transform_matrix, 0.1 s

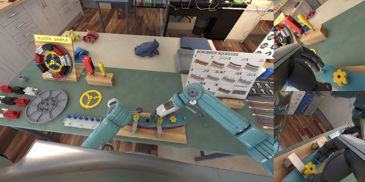R 334 -83 121, -1 3 -100, -35 94 3, 38, tips 15 20 124, 24 73 125, 7 74 125. L 339 150 118, 2 2 -100, -78 -63 -3, 39, tips 15 -20 125, 24 -74 125, 6 -73 125. Base. Camera 97 10 682, 57 8 -82, 14 -99 0
right matrix: -0.936 -0.351 -0.010 0.334 -0.351 0.936 0.033 -0.083 -0.002 0.035 -0.999 0.121; gripper: 0.038; thumb: 0.015 0.020 0.124; index: 0.024 0.073 0.125; middle: 0.007 0.074 0.125
left matrix: 0.630 -0.776 0.019 0.339 -0.776 -0.630 0.020 0.150 -0.003 -0.027 -1.000 0.118; gripper: 0.039; thumb: 0.015 -0.020 0.125; index: 0.024 -0.074 0.125; middle: 0.006 -0.073 0.125
base: 0.000 0.000 0.000

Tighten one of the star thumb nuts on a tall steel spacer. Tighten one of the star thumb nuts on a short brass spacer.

right matrix: -0.793 -0.609 -0.020 0.332 -0.609 0.792 0.029 -0.082 -0.002 0.035 -0.999 0.119; thumb: 0.015 0.021 0.124; index: 0.024 0.074 0.126
left matrix: 0.732 -0.680 0.024 0.340 -0.681 -0.732 0.024 0.126 0.002 -0.034 -0.999 0.117; index: 0.024 -0.074 0.126
